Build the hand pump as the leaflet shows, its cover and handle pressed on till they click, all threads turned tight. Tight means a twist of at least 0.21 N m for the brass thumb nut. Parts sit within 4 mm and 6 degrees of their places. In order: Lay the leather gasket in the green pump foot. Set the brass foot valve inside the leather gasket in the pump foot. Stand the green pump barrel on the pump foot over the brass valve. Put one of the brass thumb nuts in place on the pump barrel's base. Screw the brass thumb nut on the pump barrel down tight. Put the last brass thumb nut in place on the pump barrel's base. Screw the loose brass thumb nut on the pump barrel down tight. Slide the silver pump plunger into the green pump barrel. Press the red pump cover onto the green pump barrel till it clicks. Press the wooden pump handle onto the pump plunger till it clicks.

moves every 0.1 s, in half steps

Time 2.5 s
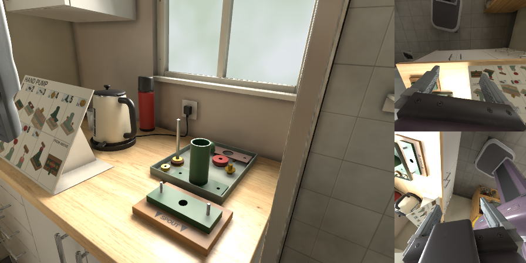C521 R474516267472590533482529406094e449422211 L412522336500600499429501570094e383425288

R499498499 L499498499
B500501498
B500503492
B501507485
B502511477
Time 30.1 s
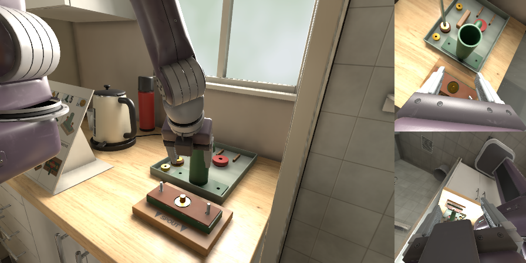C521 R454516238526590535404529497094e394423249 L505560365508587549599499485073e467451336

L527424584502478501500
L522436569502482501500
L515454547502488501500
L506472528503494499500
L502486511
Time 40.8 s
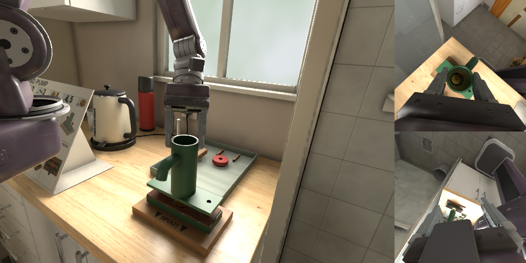C521 R454516238526590535404529497094e394422249 L501547348501582443400500499057e469441361

L497502501
hold
hold
hold
L496500500
L496510500
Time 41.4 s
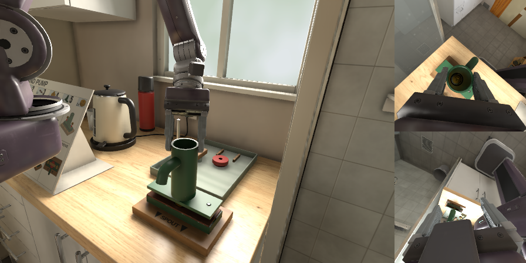C521 R454516238526590535404529497094e394422249 L501549348501582443400500499057e470442362

L496514500
L496512502
L496504500
hold
L496492500
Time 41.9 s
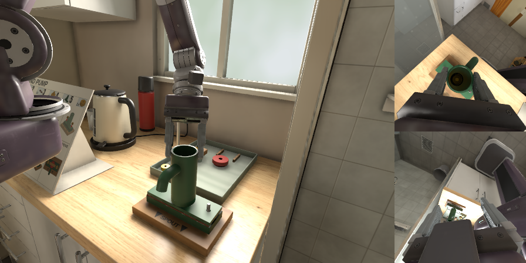C521 R454516238526590535404529497094e394422249 L501553348501582443400500499057e472445364

L496492500499502502500
hold
hold
L497498498500500500516
hold
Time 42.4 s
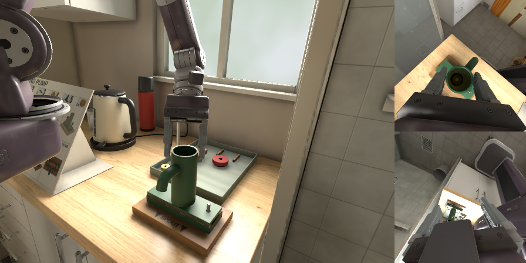C521 R454516238526590535404529497094e394422249 L501553348501582443400500499073e472445364

L496498500
hold
L497498501
L498484506
L498468515500498500500
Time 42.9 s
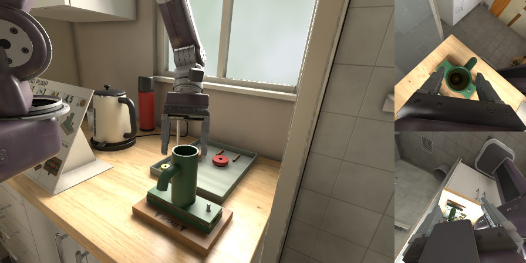C521 R454516238526590535404529497094e394422249 L501551349500582443400500499073e471444364

L492456535503488499500
L483458553506476502493
L470482569511458502500
L460510577515442502492
L459522576516434505500
